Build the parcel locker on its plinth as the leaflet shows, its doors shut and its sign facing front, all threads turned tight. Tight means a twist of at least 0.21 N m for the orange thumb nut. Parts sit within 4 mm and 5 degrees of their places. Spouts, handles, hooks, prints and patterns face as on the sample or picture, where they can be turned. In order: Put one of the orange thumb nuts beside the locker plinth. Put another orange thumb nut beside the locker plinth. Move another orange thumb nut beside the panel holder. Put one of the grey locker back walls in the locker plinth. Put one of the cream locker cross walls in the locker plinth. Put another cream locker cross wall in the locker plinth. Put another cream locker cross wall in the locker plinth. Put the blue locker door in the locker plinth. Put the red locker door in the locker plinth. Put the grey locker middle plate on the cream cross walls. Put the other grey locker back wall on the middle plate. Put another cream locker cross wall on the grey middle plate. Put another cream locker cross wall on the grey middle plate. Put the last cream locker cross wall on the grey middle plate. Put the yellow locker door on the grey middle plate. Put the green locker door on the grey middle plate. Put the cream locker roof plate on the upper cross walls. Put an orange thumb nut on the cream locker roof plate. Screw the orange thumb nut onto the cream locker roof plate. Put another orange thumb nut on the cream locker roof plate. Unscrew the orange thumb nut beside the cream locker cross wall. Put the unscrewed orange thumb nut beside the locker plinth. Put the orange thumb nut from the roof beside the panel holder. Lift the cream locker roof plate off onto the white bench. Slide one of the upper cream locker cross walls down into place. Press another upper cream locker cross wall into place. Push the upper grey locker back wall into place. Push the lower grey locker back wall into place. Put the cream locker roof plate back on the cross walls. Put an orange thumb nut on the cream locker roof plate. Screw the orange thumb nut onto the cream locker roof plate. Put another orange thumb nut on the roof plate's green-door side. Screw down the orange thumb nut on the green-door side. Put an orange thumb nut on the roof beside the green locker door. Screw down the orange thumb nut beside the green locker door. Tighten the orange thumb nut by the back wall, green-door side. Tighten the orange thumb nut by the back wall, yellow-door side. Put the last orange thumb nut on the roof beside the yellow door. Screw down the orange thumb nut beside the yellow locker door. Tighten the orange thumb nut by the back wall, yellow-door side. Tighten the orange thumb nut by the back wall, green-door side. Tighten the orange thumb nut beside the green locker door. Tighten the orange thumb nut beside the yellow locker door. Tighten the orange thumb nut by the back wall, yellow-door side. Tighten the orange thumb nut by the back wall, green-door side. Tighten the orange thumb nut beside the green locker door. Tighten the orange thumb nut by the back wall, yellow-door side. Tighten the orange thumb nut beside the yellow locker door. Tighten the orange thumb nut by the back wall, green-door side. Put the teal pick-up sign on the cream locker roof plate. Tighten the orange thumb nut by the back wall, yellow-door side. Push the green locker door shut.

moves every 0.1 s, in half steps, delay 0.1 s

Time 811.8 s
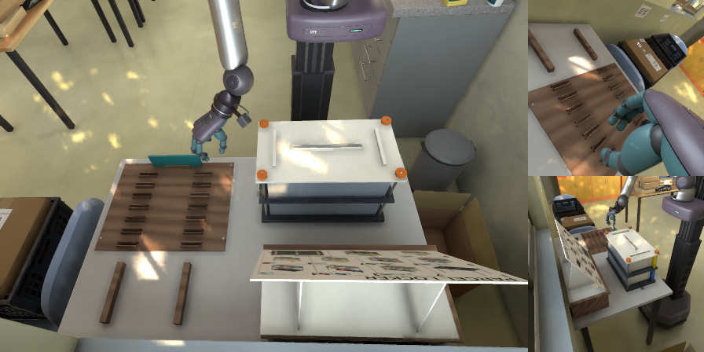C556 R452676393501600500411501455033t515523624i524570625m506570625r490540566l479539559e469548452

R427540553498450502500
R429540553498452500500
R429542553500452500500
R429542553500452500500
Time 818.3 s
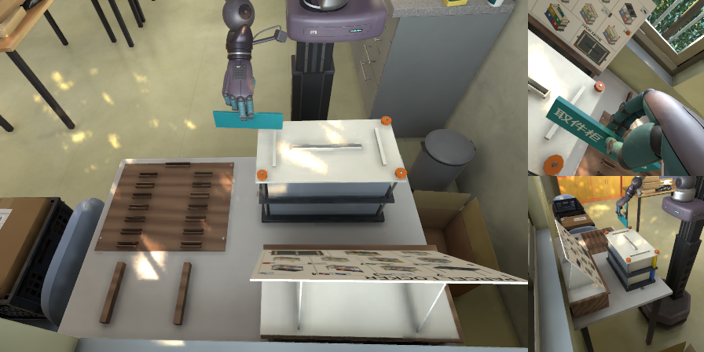C556 R489647400496600500496500400004t516538622i523557624m506556624r490543556l478542551e486521475

R635496463500500502500e562472399
R633498464e568478399
R631500464e570484401
R629504466500500502500e572492403
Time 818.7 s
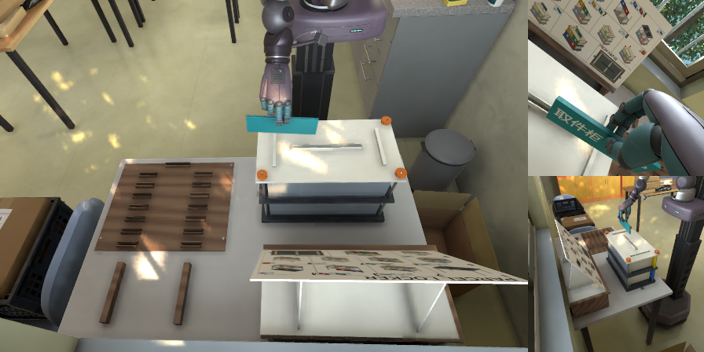C556 R511646394495600500496500400004t516538622i523557624m506556624r490543556l478542551e497517458

R627508466e568502405
R613516470500500502500e556514411
R588524478e536524419
R558524487e517526438
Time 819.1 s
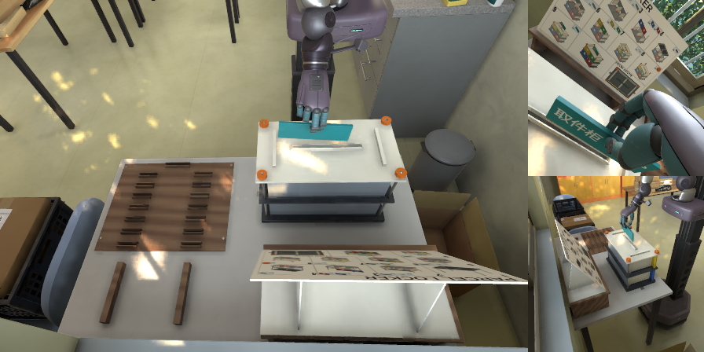C556 R532648388494600500496500400004t516538622i523557624m506556624r490543556l478542551e506518442

R530516495e505518464
Re500510486
hold
hold
